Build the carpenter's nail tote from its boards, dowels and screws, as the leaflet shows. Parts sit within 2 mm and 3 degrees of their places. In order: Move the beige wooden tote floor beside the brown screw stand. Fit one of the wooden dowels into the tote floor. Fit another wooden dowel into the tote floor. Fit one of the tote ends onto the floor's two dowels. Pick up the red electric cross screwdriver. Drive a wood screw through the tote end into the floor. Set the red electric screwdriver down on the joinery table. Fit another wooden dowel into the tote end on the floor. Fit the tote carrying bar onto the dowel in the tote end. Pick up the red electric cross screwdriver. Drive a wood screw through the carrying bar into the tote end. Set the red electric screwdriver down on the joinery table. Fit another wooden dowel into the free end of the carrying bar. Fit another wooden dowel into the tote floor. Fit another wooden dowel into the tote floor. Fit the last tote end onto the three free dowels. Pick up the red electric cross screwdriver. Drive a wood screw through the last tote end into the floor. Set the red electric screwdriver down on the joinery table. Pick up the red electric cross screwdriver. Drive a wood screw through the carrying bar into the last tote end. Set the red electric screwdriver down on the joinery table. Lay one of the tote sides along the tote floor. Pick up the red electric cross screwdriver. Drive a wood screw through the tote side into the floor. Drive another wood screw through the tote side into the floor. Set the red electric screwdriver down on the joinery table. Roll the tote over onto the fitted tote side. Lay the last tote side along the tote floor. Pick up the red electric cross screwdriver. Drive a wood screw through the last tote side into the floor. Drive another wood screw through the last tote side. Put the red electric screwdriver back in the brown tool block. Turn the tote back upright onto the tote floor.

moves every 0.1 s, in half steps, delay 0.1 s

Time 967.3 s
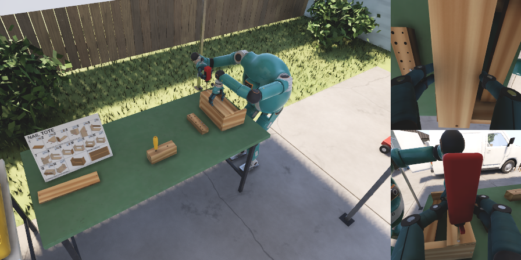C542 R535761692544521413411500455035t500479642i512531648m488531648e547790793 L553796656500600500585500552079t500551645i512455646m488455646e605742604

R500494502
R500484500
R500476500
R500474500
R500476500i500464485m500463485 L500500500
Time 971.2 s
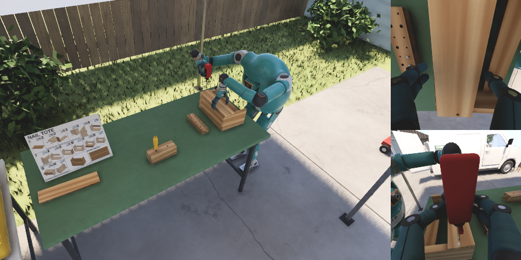C542 R535755692543521412410500456035t500478643i512530648m488530648e545787793 L561796643500600500585500552106t500563646i512439647m488439647e617742592

L531502450
L523504463503500494500
L512500478506500491500
R500500500 L504502489505500493500
hold
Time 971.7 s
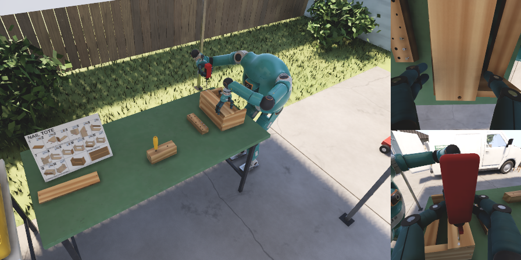C542 R535755692543521412410500456035t500478643i512530648m488530648e544787793 L567796633504600503585495552106t500563646i512439647m488439647e624743587

hold
hold
Lt500491500i500508500m500507500
Lt500488500i500512500m500511500
Li500512500m500511500
Lt500493500i500512500m500511500
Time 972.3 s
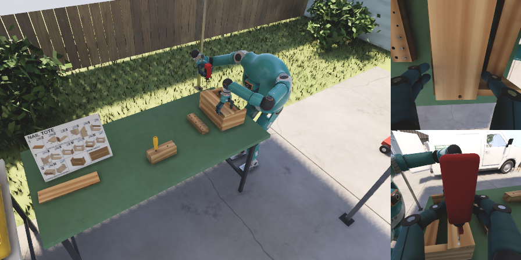C542 R535755692543521412410500456035t500478643i512530648m488530648e544787793 L567796633504600503585494552090t500554646i512447647m488447647e624743587

Lt500505500i500501500m500501500
Lt500500501i500504500m500503500
Lt500492501i500508501m500507501
Lt500486500i500512500m500511500
Lt500488500m500511500
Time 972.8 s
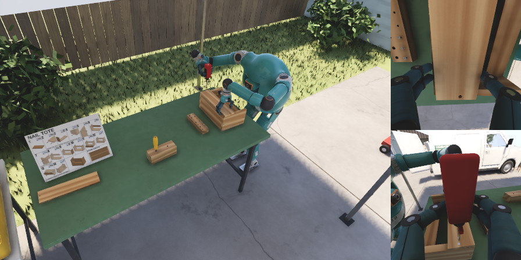C542 R535755692543521412410500456035t500478643i512530648m488530648e544787793 L567796633504600503585495552086t500552647i512450647m488449647e624743587

Lt500486499i500516499m500516499
Lt500486499i500517499m500516499
Li500517499m500516499
Rt500537478 Lt500486499
hold
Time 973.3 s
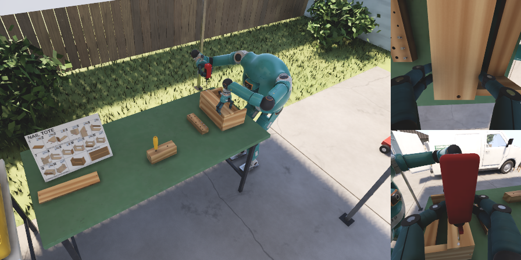C542 R535755692543521412410500456035t500478643i512530648m488530648e544787793 L567796633504600503585495552080t500550646i512453646m488453646e624743587

hold
L502500500
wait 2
Lt500493500i500507500m500507500
Lt500499500i500499500m500499500
Lt500501500i500498500m500498500
Lt500502500i500497500m500497500
Lt500503500i500497500m500497500
Lt500507500i500492500m500492500
Lt500511500i500489500m500489500
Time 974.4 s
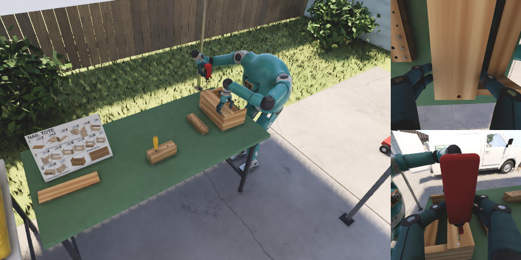C542 R535755692543521412410500456035t500478643i512530648m488530648e544787793 L567796633504600503585494552087t500554646i512449646m488449646e624743587

Lt500508500
hold
hold
hold
hold
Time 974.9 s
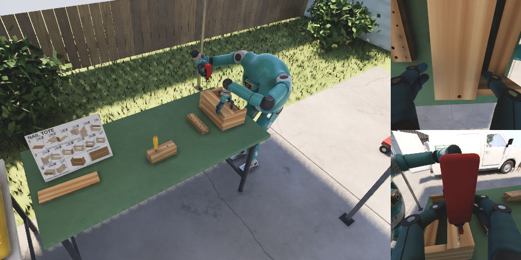C542 R535755692543521412410500456035t500478643i512530648m488530648e544787793 L567796633504600503585494552106t500562646i512439646m488439646e624743587

hold
Rt500538477i500465487m500464486
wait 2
L500484500
L498468498
L491464490498500500500
L483470481498500502500
